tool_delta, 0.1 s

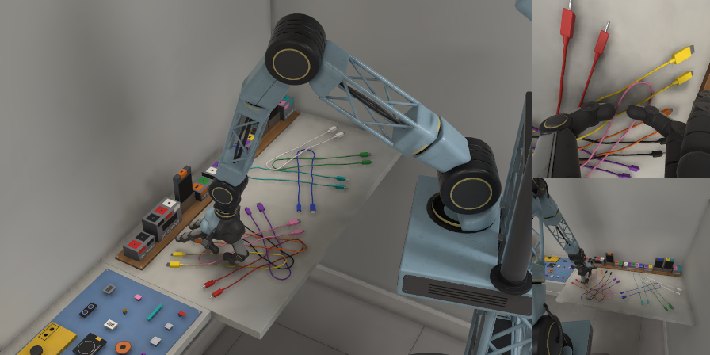R -150 1449 1524, -13 98 12, -83 -17 53, 16, tips 0 -21 158, 30 122 159, 0 18 160, -30 122 159. Base. Camera 2290, -1 61 79, 100 2 0

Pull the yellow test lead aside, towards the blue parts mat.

R500499507500500500500t500500500i500503497m500500500r500503497 B500500500
